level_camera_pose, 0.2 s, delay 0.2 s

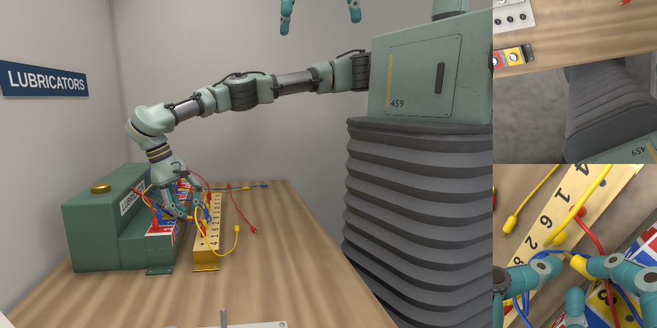R -165 283 691, 32 94 6, -93 33 -18, 25, tips 0 -21 146, 17 10 146, -18 11 147. L 116 -134 556, 0 100 0, -40 0 91, 142, tips 0 82 147, 71 -41 147, -71 -41 147. Base. Camera 384, -1 23 97, 100 3 0
R459571423532594506407533482025t500500500i500500500m500500500 L529466389500600500460500591142t500500500i500500500m500500500 B500500500

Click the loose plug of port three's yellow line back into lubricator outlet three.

R458573422532595506407533483026i501501501
